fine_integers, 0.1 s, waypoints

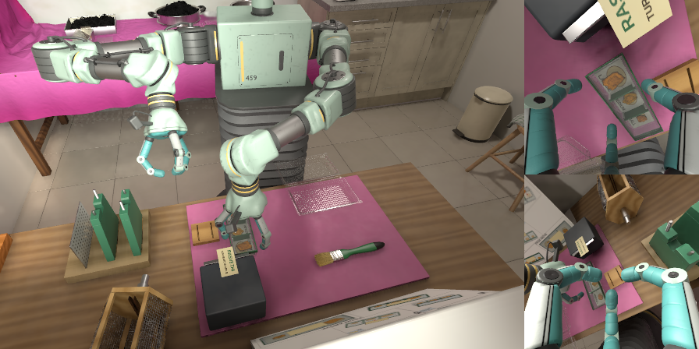R 499 -263 199, 67 7 -74, -62 -51 -60, 31, tips 0 -23 133, 20 12 133, -20 12 132. L 561 -98 53, 1 1 -100, 9 -100 -1, 95, tips 0 56 146, 48 -28 146, -48 -27 146. Base. Camera 1051 -126 688, -73 9 -67, 12 99 1
49857,-26257,19911,-22782,12595,-8189,3069,0,-2327,13287,2038,1164,13257,-2011,1175,13238,56084,-9838,5273,-31251,-1403,-154,9524,0,5592,14647,4823,-2788,14628,-4803,-2728,14623,0,0,0

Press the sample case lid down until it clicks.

49836,-26204,19938,-22755,12509,-8180,3032,0,-2305,13192,2082,1181,13275,-2016,1188,13231,56070,-9828,5732,-31244,-1402,-140,9563,0,5563,14647,4816,-2840,14608,-4853,-2760,14600,24,-21,-2
